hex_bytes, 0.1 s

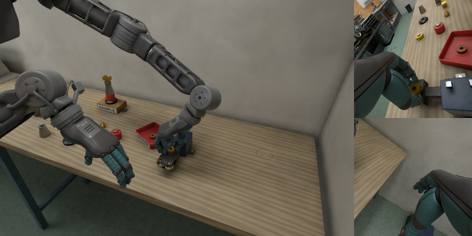R -164 397 382, 0 100 0, 92 0 -40, 96, tips 15 -12 123, 21 106 124, 4 106 125, -13 107 122. L -24 519 587, 1 100 0, 100 -1 8, 28, tips 17 -26 124, 24 -68 124, 6 -70 125, -11 -44 55. Base. Camera 597, 0 56 83, 100 1 0

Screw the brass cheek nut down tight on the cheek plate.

8008008008008008000008008008008008008008008008008008008008077FD8008097FD520B69800800800800800800800800800800800800800800800
